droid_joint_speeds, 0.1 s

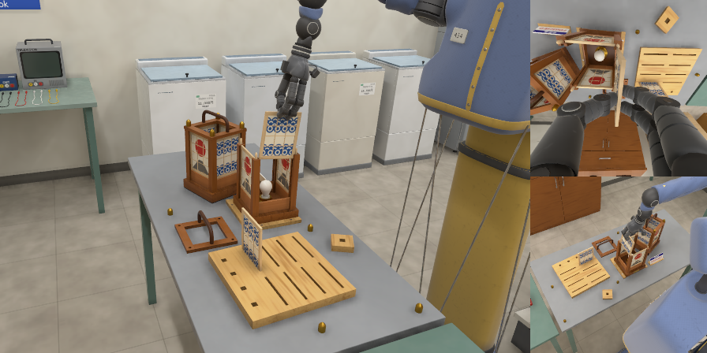R joints 113 51 -117 132 -69 -11 81, 647 -254 1196, 29 3 -96, 6 100 5, 0, tips 0 -11 176, 15 11 178, -15 11 178. Torso joints 917. Base. Camera 1362 958 1620, -43 -80 -42, -89 46 4

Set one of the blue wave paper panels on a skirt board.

[-0.04, 0.00, -0.01, -0.01, 0.02, -0.04, -0.02, 1.00, 0.000, 0.000, 0.000, 0.000, 0.000, 0.000, 0.000, 0.000, 0.000, 0.000, 0.000, 0.000, 0.00]
